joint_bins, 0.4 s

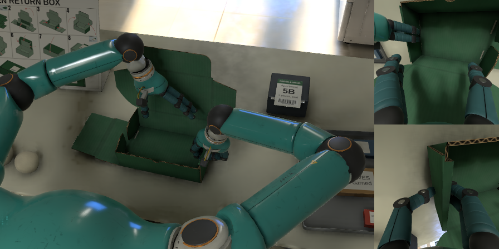R joints 100 68 -82 114 76 -58 -13, 514 -128 37, 22 23 -95, 4 97 25, 3, tips 0 -9 142, 12 10 145, -12 11 146. L joints 104 42 -58 86 89 -84 -27, 557 -9 145, 3 -31 -95, 5 95 -31, 126, tips 0 74 147, 12 -77 146, -12 -76 147. Torso joints 381. Base. Camera -245 -333 1061, 63 21 -75, 25 -97 -6

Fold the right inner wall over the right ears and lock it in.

125 131 128 134 119 134 129 0 128 120 133 128 135 132 128 134 131 128 128 128 128 128 128 128 255 128 128 129 128 129 128 128 130 128 128 128 128 128
